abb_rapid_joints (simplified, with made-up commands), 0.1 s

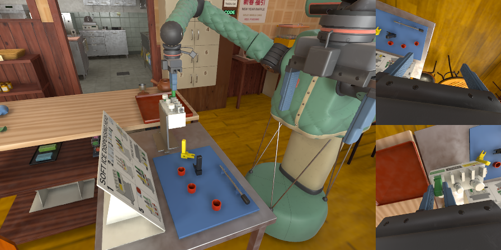R joints 130 44 -124 112 -65 76 63, 701 -199 238, 0 1 -100, 10 100 1, 21. L joints 135 62 -115 108 114 -98 44, 674 389 366, 0 0 -100, 0 100 0, 110. Torso joints 446. Base. Camera 993 564 519, -37 -78 -50, -91 42 1
T_ROB_R: MoveAbsJ [130.3,43.9,-124.0,112.4,-65.2,76.0,62.7], v10, fine, tool0;
T_ROB_R: g_MoveTo 20.5;
T_ROB_L: MoveAbsJ [135.1,61.6,-115.2,108.0,113.7,-98.1,43.5], v10, fine, tool0;
T_ROB_L: g_MoveTo 110.0;
Set_torso [445.7];
Set_base [0.0,0.0,0.0];

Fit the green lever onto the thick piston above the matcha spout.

T_ROB_R: g_MoveTo 35.8;
